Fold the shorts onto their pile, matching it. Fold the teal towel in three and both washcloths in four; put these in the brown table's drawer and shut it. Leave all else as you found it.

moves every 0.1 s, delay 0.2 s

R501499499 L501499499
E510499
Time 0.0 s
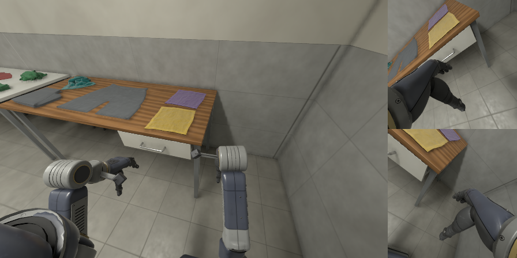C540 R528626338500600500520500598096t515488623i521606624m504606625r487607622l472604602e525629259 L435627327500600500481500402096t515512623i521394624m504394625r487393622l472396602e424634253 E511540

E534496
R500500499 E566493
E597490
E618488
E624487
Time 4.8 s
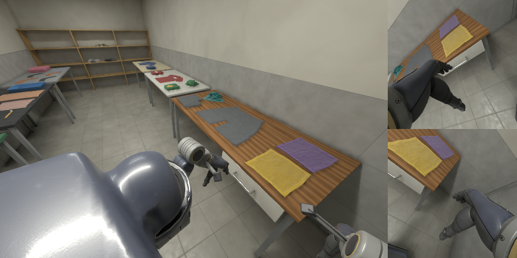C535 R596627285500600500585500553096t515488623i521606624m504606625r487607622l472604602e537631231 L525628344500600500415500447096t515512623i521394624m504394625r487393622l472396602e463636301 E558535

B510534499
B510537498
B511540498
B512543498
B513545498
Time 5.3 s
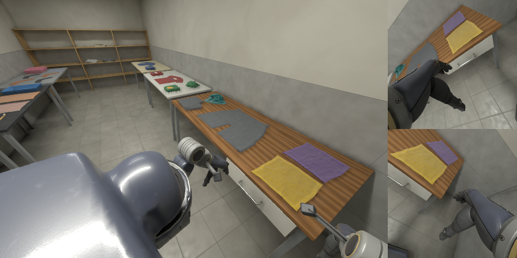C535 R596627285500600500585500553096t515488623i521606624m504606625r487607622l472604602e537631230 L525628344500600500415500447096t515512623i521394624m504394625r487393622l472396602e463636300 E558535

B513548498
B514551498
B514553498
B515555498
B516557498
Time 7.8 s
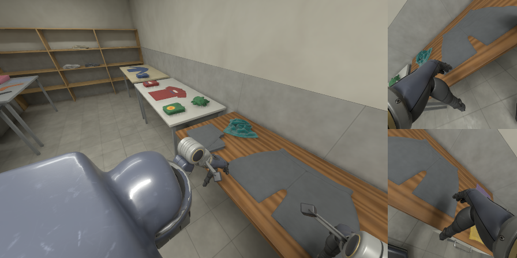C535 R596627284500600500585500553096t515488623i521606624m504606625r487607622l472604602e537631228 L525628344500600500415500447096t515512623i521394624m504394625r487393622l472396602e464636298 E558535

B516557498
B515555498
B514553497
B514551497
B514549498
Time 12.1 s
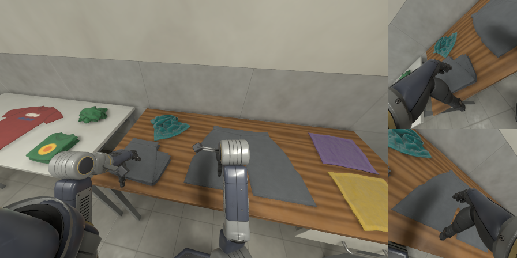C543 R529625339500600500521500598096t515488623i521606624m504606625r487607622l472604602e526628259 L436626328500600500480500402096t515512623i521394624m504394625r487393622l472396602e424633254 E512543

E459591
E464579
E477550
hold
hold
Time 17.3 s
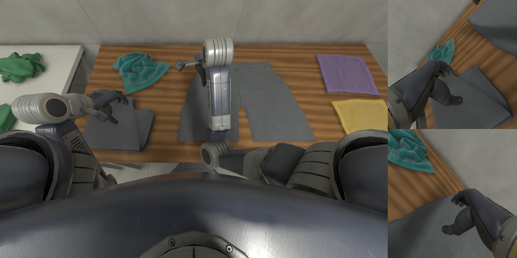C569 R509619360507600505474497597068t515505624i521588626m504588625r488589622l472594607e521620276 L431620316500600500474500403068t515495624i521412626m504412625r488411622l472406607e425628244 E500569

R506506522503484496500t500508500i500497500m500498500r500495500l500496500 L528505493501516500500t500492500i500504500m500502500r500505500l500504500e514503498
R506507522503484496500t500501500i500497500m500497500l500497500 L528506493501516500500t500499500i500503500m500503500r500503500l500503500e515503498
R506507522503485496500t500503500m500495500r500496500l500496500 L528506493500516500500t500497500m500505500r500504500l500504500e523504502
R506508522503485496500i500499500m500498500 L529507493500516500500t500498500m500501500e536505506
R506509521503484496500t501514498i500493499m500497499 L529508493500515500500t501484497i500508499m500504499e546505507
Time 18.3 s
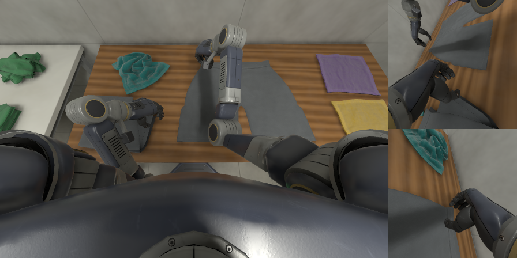C569 R515629387515596523423497564037t515522624i521574625m504575625r488577622l473579609e527614292 L462629309500600500423500436037t515477624i521426625m504425625r488423622l473421609e456632245 E500569

R506512520504485496500 L529512492500515500500e516495490
R506513519504485497500 L529512492500515500500e513495490
R506515519504485498500 L530515492500514499500e513494487
R506518518504486498500 L530519492500514499500e513493485
R506519516504488499500 L526520492500512500500
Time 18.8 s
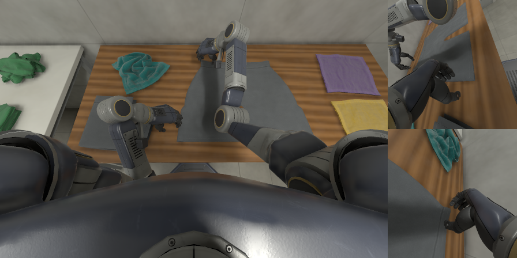C569 R518636399513594533408500538043t515518624i521576625m504576625r488577622l473579609e532609301 L478635305500600500408500462043t515482624i521424625m504424625r488423622l473421609e467629240 E500569

R505518513504490499500 L523519493500510500500
R503514510504492499500 L518515494500508500500
R502509507503494500500 L512511496501506500500
R501504503 L506505497
L502501498
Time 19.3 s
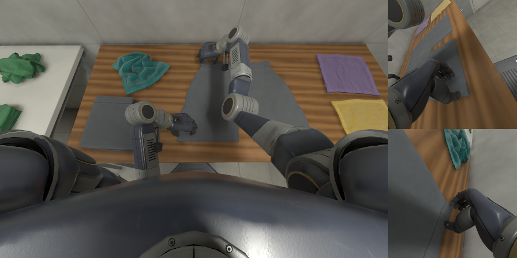C569 R521645407508591541402500519043t515518624i521576625m504576625r488577622l473579609e538603308 L491646302500600500402500481043t515482624i521424625m504424625r488423622l473421609e471626232 E500569

R500499499
hold
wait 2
R500499498
hold
hold
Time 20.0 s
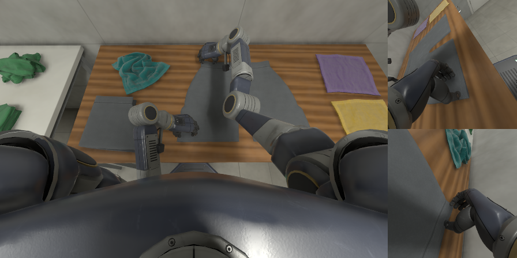C569 R521646408507591541402500518043t515518624i521576625m504576625r488577622l473579609e539602309 L492647301500600501402500482043t515482624i521424625m504424625r488423622l473421609e471626231 E500569

hold
R500500499499500500500
R500501499497500501500 L500502498
R499503499496500502500 L500504498
R499504499495500502500 L500505499
R500504500494499503500 L500505499
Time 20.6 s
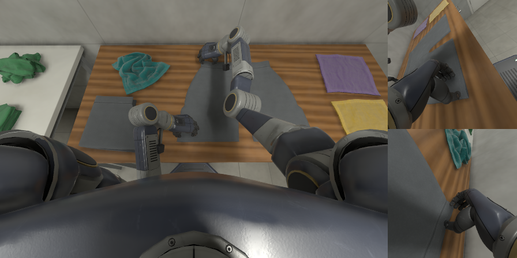C569 R521647408506592539402499518043t515518624i521576625m504576625r488577622l473579609e540601310 L492647301500600501402500482043t515482624i521424625m504424625r488423622l473421609e472626231 E500569

R500505499494500503500 L499505499
R499503499496500502500 L500504499
R500501499498500501500 L500502499
R500500498
hold
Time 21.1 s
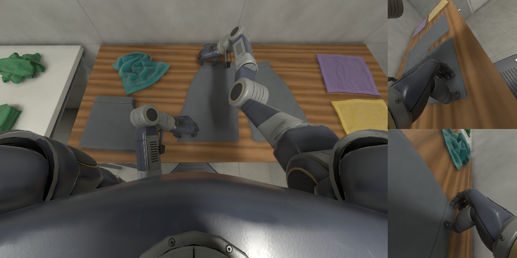C569 R520650407502595530402497517043t515518624i521576625m504576625r488577622l473579609e543594315 L492650301500600500402500482043t515482624i521424625m504424625r488423622l473421609e472625229 E500569

hold
hold
R500501499 L500502499
R500503499 L500503499
L500502499
hold
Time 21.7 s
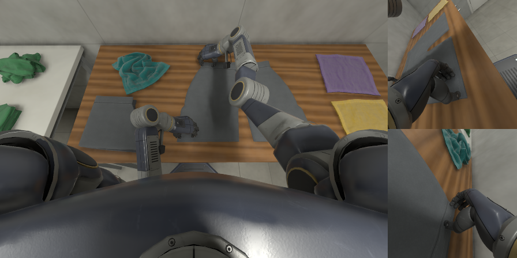C569 R520650407502595530402496518043t515518624i521576625m504576625r488577622l473579609e543594315 L492650301500600501402500482043t515482624i521424625m504424625r488423622l473421609e473625229 E500569

hold
Ri500501501
Rt500500501
L500501499
L500502499
Rt500499500i500501500 Li500499501
hold
Lm500499500
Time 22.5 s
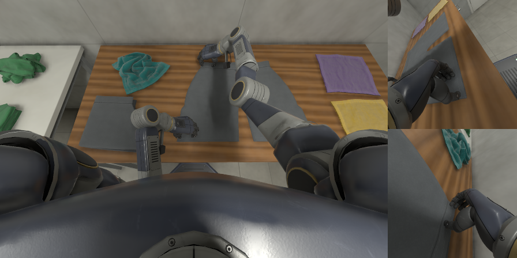C569 R520650408502595530402496518043t515518625i521576626m504576625r488577622l473579609e543594316 L492651301500600501402500482043t515482624i521424625m504424625r488423622l473421609e473625229 E500569

Lt501500500
Rt500504500i500495500m500496500r500495500l500496500 Lt501496500i500505500m500504500r500504500l500504500
Rt500505500i500494500m500495500l500495500 Lt500495500i500506500r500505500l500505500
Ri500493500m500495500r500495500 Li500507499m500505500r500505500l500505500
Rt500505500i500493500m500495500r500495500l500495500 Lt500496500i500507499m500505500r500505500l500505500
Rt500506500i500493500m500495500r500495500l500495500 Lt500496500i500507499m500505500r500505500l500505500
Ri500492500m500495500r500495500l500495500 Lt500496500m500505500r500505500l500505500
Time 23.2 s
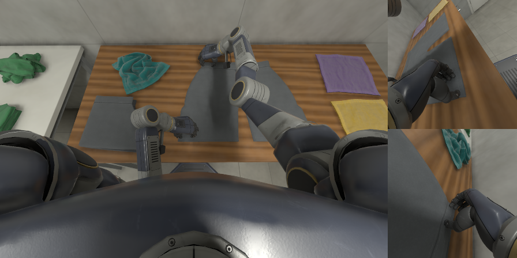C569 R520650408502595530402496518036t515520625i521570626m504571625r488572622l472574609e543594316 L492651301500600501402501482035t515478624i521428626m504428625r488428622l472426609e473625229 E500569

Rt500506500i500492499m500495500r500495500l500495500 Lt500495500i500505500m500505500r500505500l500505500
Rt500507499i500491499m500495500r500495500l500495500 Lt500495500i500505500m500505500r500505500l500505500
Rt500507499i500492499m500495500r500495500l500495500 Lt500495500m500505500r500505500l500505500
Rt500507500i500493500m500495500r500495500l500495500 Lt500495500i500506500m500505500r500505500l500505500
Rt500506500i500493500m500495500r500495500l500495500 Lt500494500i501506500m500505500r500505500l500505500
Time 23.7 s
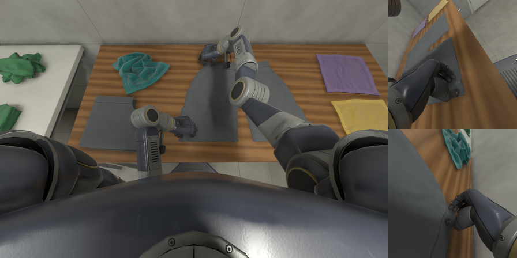C569 R520650408502595530402496518022t515525625i521561626m504563625r488564622l472566609e543594316 L492651301500600501402500482025t515474625i520433626m504435625r488436622l472434609e473625229 E500569

Rt500506500i500493499m500495500r500494500l500495500 Lt500494500i501507500m500506500r500505500l500505500
Rt500508500i500491499m500495500r500494500l500495500 Lt500494499i500504499m500506499r500505500l500505500
Rt500508500i500496499m500495500r500494500l500495500 Lt500494500i500502499m500506500r500505500l500505500
Rt500509499m500494500r500494500l500494500 Lt500494500m500506500r500505500l500506500
Rt500505499m500494500r500494500l501494500 Lr500506500l500506500
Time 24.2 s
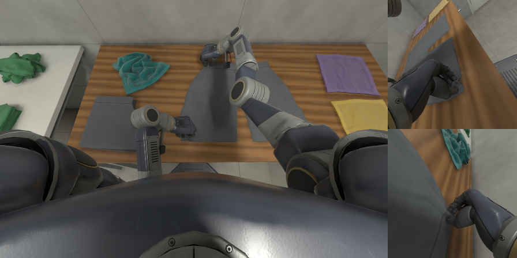C569 R520650408501595530402496518010t515531626i521555627m504556626r488555622l472559609e543594316 L492651301501600501402501482013t515467625i521437626m504442626r488444622l472442609e473625229 E500569

Rm500494500r500494500l501494500 Lt501493499m500501499r500506500l501506500
Rt501510497i500493498m500498499l501495500 Lt501492499r500506500l501505500
Rt503523492i499486495m500496497 Lt501492499
Rt504534486i499480492m501493495 Lt500492499
Rt505536483i498479491m501491495 Lt501491497i500504499m500503499r500494499l500494500
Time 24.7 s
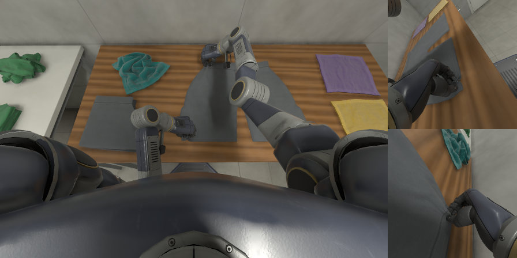C569 R520650408501595530402496518004t514534625i521555627m504550626r488547622l473550610e543594316 L492651301500600501402500482008t515462625i521438626m504442626r487452622l472450610e473625229 E500569

Lt503480492i500511497m501507497
L499502499499500500500t505470485i499517494m501510496
Lt505469483i499517493m501511495
Lt504470484
hold
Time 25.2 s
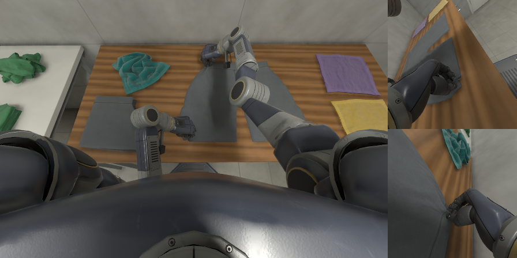C569 R520650408502595530402496518000t517538625i522552626m505552626r488547622l473549609e543594316 L492651301500600500402501482001t515456624i521440625m504441626r487447621l472445609e473625229 E500569

hold
Li499516494
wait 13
Le489505501
Le480507501
Le479507502
Le481505502
R500501498 L500499499e482505504
R501497498 L502492500e482506508
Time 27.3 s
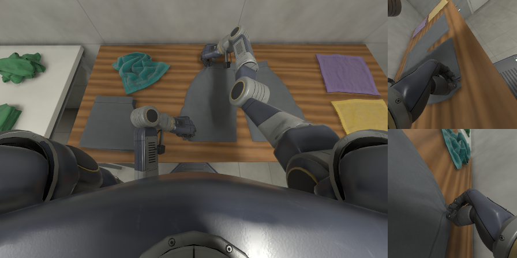C569 R520650408502595530402496518000t517538625i522552626m505552626r488547622l473549609e543594316 L492651301500600500402500482000t515456624i520440625m504441626r487447621l472445610e466627230 E500569

R502491498 L506483501
R503486498 L510475501
R505483498500499500500 L512471500500501500500
R506483498501498499500 L513470499500502500500
R507483499501498499500 L514471500500503500500
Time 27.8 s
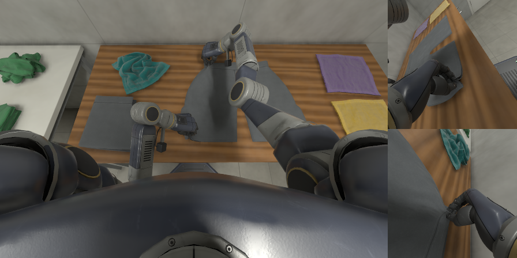C569 R521647407502596529402496518000t517538625i523553626m505552626r488547622l473549609e543594315 L494644302500600500402500482000t515456624i520440625m504442626r487447621l472445610e456630236 E500569

R507485498501497499500 L515472500
R509485498502497498500 L517473499499502499500e469486562
R510486497502497498500 L519472500500503499500
R509488497501498499500 L519474500500503500500
R509489498501498499500 L518477500
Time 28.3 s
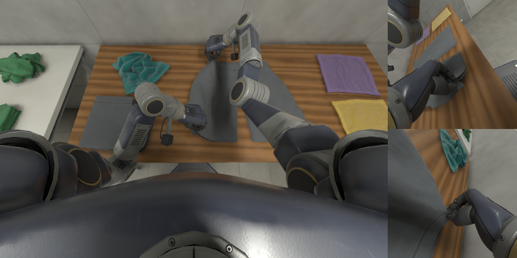C569 R525638407503595532401498513000t517538625i523553626m505552626r488547622l473549609e544594315 L503628302500600500401500487000t515456624i520440625m504442626r487447621l472445610e433629267 E500569

R508491498501498499500 L515481500500501499500
R506493498 L512486499500502499500
R504495498501499500500 L508490499
hold
L501499499
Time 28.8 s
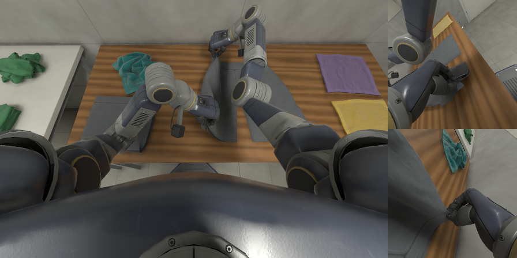C569 R530633406503594534400500509000t517538625i523553626m505552626r488547622l473549609e545593315 L512616302500600500400500491000t515456624i520440625m504442626r487447621l472445610e434620290 E500569

hold
hold
hold
hold
R500499498
hold
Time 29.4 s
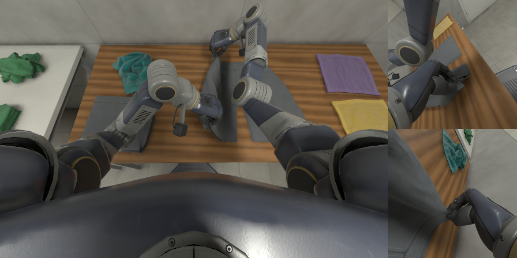C569 R530633406503594534400500509000t517538624i523553626m505552626r488547622l473549609e545594315 L513615302500600500400500491000t515456624i520440625m504442626r487447621l472445610e435619291 E500569

hold
hold
B500499500
B500492500
B500480500
B500466500
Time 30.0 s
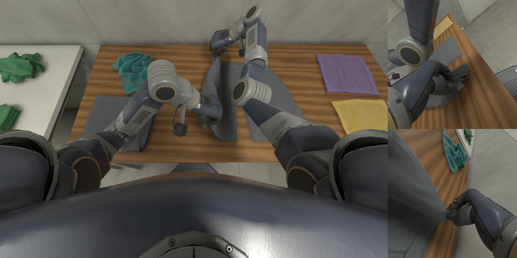C569 R530633406503594534400500509000t517538624i523553626m505552626r488547622l473549609e545594315 L513615302500600500400500491000t515456624i520440625m504442626r487447621l472445610e435619291 E500569

B500454500
B500446500
B500443500
B500444500
L497499499 B500449500
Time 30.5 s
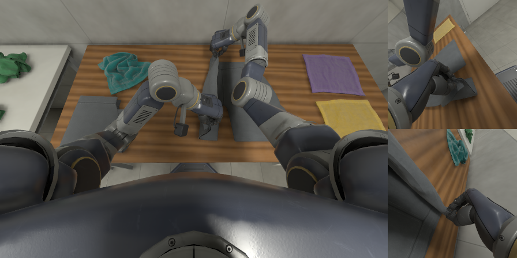C569 R531633406503594534400500509000t517538624i523553626m505552626r488547622l473549609e542594315 L513615302500600500400500491000t515456624i520440625m504442626r487447621l472445610e432619292 E500569

B500457500
B500468499
B500482499
hold
R495498499500500499500
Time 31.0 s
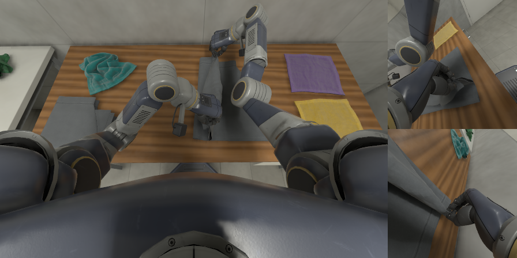C569 R529633406502594534400499509000t517538624i523553626m505552626r488547622l473549609e542594315 L512615302500600500400500491000t515456624i520440625m504442626r487447621l472445610e432619291 E500569

hold
hold
hold
hold
hold
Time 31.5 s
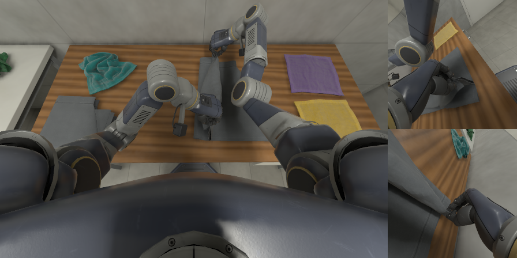C569 R530632406503594534400500509000t517538624i523553626m505552626r488547622l473549609e545594315 L513615302500600500400500491000t515456624i520440625m504442626r487447621l472445610e435619291 E500569

hold
hold
hold
hold
hold
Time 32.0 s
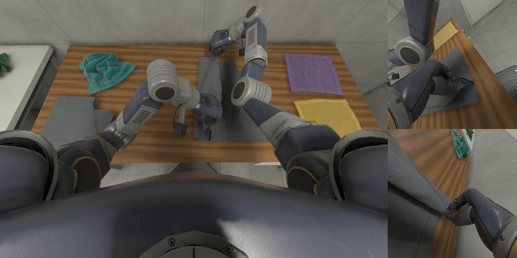C569 R530633406503594534400500509000t517538624i523553626m505552626r488547622l473549609e545594315 L513615302500600500400500491000t515456624i520440625m504442626r487447621l472445610e435619291 E500569

R503502499503501502500
R506505499505502505500
R509507498508504508500
R511509499510505510500
R511511499510505510500
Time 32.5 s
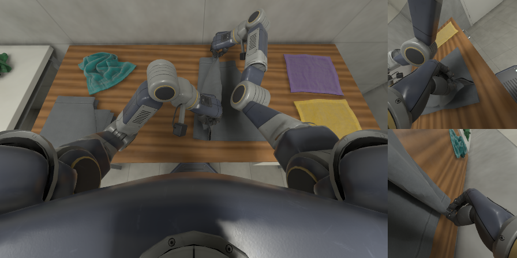C569 R532634406499592539401494511000t517538624i523553626m505552626r488547622l473549609e545596314 L513615302500600500400500491000t515456624i520440625m504442626r487447621l472445610e435619291 E500569

R511510499510505509500
R509507499508503507500
R506504499506502505500
R503502500
hold
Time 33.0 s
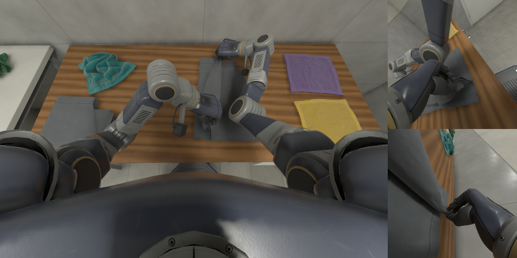C569 R537639407488583555404476516000t517538624i523553626m505552626r488547622l473549609e545606306 L513615303500600500400500491000t515456624i520440625m504442626r487447621l472445610e435619291 E500569

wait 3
R500499499
R499499499
L499499499 B500499500
R498499499 L498499499 B500498500
R497499499 L497500498 B500497500
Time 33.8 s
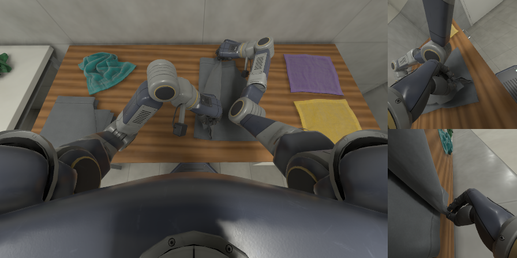C569 R537639407487582556405474516000t517538624i523553626m505552626r488547622l473549609e545607306 L513615303500600500400500491000t515456624i520440625m504442626r487447621l472445610e435619291 E500569

R496500499 L496500498 B500496500
R495500499 L495499498 B500495500
R495499499 L494499499 B500494500
R494499499 L494500499 B500494500
R493499499 L493500498 B500493500
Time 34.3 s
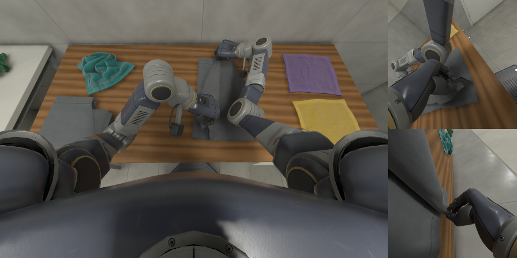C569 R535639407487582556405474516000t517538624i523553626m505552626r488547622l473549609e544608305 L510615302500600500400500491000t515456624i520440625m504442626r487447621l472445610e434619290 E500569

R491500499 L491499498 B500492500
R491500499 L491499499 B501491500
R491499499 L491499499 B501490500
R490499499 L490500499 B500489500
R489500499 L489500498 B500489500
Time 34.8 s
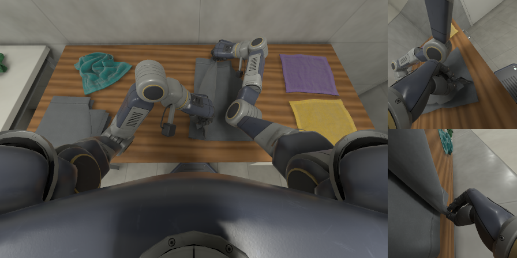C569 R531639407488582556405474517000t517538624i523553626m505552626r488547622l473549609e542608304 L506615302500600500400500491000t515456624i520440625m504442626r487447621l472445610e431621287 E500569

R488499499 L488499498 B500488500
R487498499 L487499499 B500488500
R487499499 L487500499 B500487500
R487500499 L487500498 B500486499
R486499499 L486499499 B500485500
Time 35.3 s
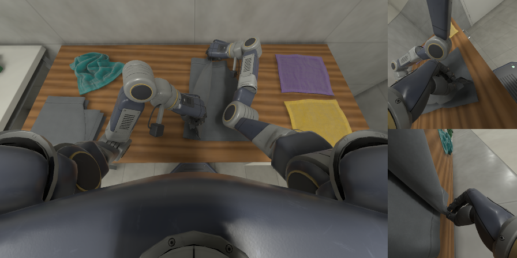C569 R524639407488582556405474516000t517538624i523553626m505552626r488547622l473549609e539609303 L499615302500600500400500491000t515456624i520440625m504442626r487447621l472445610e429622283 E500569

R486499499 L486499499 B501485500
R485499499 L485499498 B501485500
R485500499 L484500499 B500485500
R484499499 L484500499 B500484500
R484499498 L484499498 B500484500
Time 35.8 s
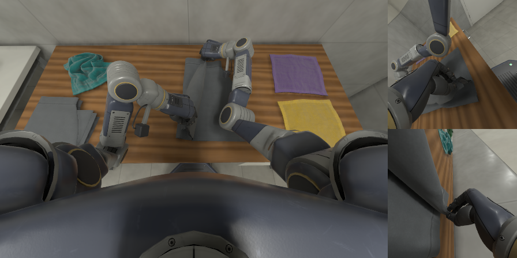C569 R516639407488582556405474516000t517538624i523553626m505552626r488547622l473549609e536609302 L491615302500600500400500491000t515456624i520440625m504442626r487447621l472445610e427624277 E500569

R484499498 L485499498 B500484500
R484500499 L484500498 B500483500
R483499499 L483500499 B501483500
R484499499 L484499499e494500493 B501483500
R484499500 L484499499e490498494 B500483500
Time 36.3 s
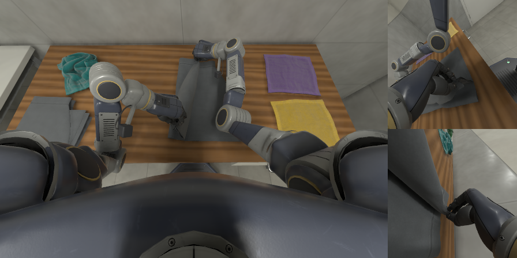C569 R507640406488582556405475516000t517538624i523553626m505552626r488547622l473549609e533609301 L482615302500600500400500491000t514456624i520440625m504442626r487447621l472445610e425626272 E500569

R483499499 L484500498e489498494 B500483500
R484498498 L484500498e487498493 B500484500
R485499498 L484499498e486496493 B500484499
R484500499 L484499499e486496493 B500483499
R484500499 L484500499e487496493 B501483500
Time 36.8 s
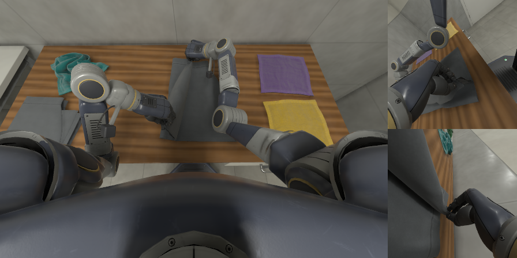C569 R497639406488582556405474516000t517538624i523553626m505552626r488547622l473549609e530608300 L473615302500600500400500491000t514456624i520440625m504442626r487447621l472445610e421625267 E500569

R485499499 L485500499e487496493 B501484501
R485499499 L486499499e488495493 B500485500
R486499499 L485499498e489495493 B500485500
R486498498 L485499498e489496493 B500485500
R486499499 L487500498e489496493 B500486500
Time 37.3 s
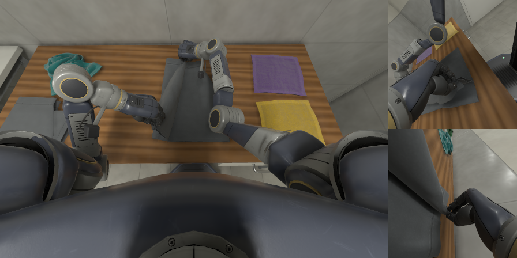C569 R488640406488582556405474517000t517538624i523553626m505552626r488547622l473549609e527607300 L464615302500600500400500491000t514456624i520440625m504442626r487447621l472445610e414623262 E500569

R488499499 L488500499e490495493 B500486500
R488499499 L487499499e491495493 B501487500
R488499499 L488499498e492496494 B501487500
R489499499 L489500499e492496494 B500488500
R490499499 L490499499e492496495 B500489500
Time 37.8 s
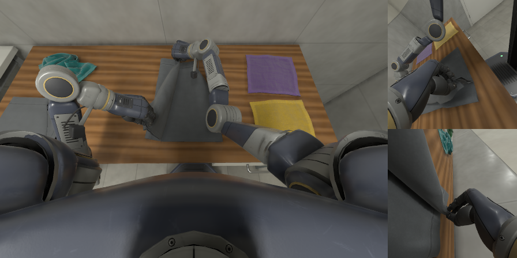C569 R481640406488582556405474517000t517538624i523553626m505552626r488547622l473549609e524605301 L456615302500600500400500491000t514456624i520440625m504442626r487447621l472445610e409621258 E500569

R491499498 L490499498e493496495 B500489500
R491499499 L491499498e493496495 B500490500
R492499499 L492499499e494496496 B500491500
R492499499 L493500499e495497496 B500492499
R493499499 L493500499e495497497 B500492500
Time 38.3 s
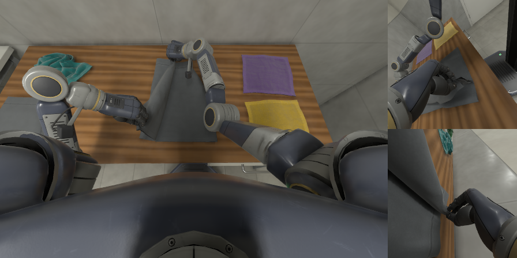C569 R475639406488582556405474517000t517538624i523553626m505552626r488547622l473549609e523604301 L450615301500600500400500491000t514456624i520441625m504442626r487447621l472445610e406619254 E500569

R495499499 L494499499e496497497 B500493500
R496499499 L496499498e497498498 B501494500
R496499499 L497499498e497498498 B501495500
R497500499 L497499499e497498499 B500496500
R498499499 L497499499e498499499 B500497500
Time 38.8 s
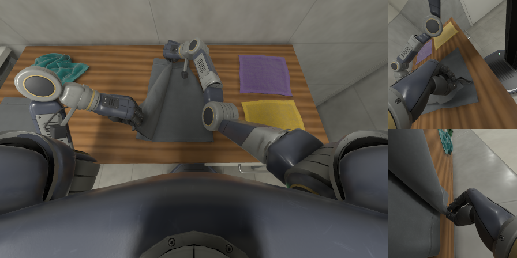C569 R471639406488582556405474516000t517538624i523553626m505552626r488547622l473549609e521602301 L446615301500600500400500491000t514456624i520441625m504442626r487447621l472445610e404618252 E500569

R499498499 Le498499500
L500500499
hold
hold
R501499499
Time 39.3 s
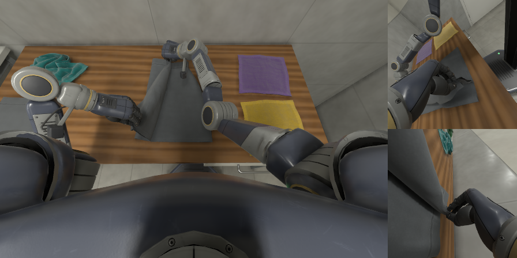C569 R470639406488582556405474516000t517538624i523553626m505552626r488547622l473549609e521602302 L445615301500600500400500491000t514456624i520441625m504441626r487447621l472445610e403617251 E500569

hold
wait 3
R502500499 L508502499500501501500e496497500
R503501499 L516504499e491493500
R504502499 L523507498500502502500e488490501
R504502499 L529509498500502502500e486488505
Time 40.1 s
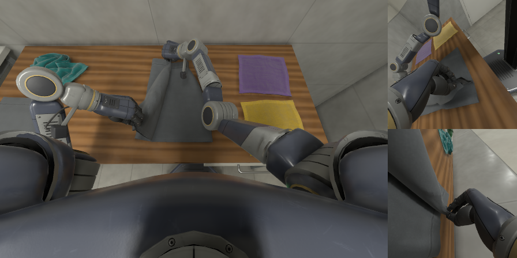C569 R470640406488582556405474516000t517538624i523553626m505552626r488547622l473549609e522602302 L447616301499600500400499492000t514456624i520441625m504441626r487447621l472445610e403617251 E500569

R504503500 L531510499500502502500e484485510
R505503500 L530511499500502502500e485485514
R505503499 L530512498500503502500e494492518
R504503499 L530512498500503502500e503501521
R504503499 L530512499501502502500
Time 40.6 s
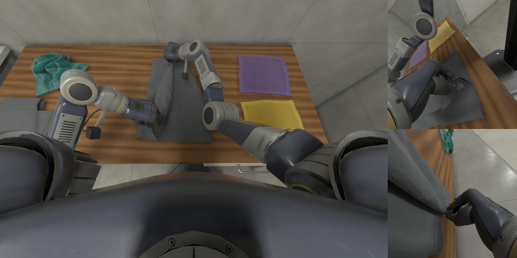C569 R472642406488582556405474516000t517538624i523553626m505552626r488547622l473549609e522602302 L462622301495600499400495496000t514456624i520441625m504442626r487447621l472445610e395610255 E500569

R504503499 L529513499501502503500
R504503499 L529513498
R504503499 L529513498500500502500
R503503499 L528514498500500502500
R503503499 L528515499500500502500
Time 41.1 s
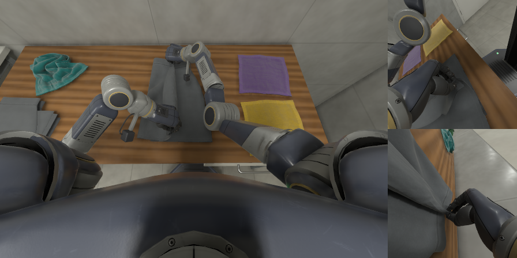C569 R473644406488582556405474516000t517538624i523553626m505552626r488547622l473549609e523603301 L478629301490600500400490500000t514456624i520441625m504442626r487447621l472445610e399611267 E500569

R504502500 L528515499500500502500
R504502500 L528515498501500502500
R504502499 L527516498501500502500
R504502499 L527516498500500502500
R503502499 L524515498
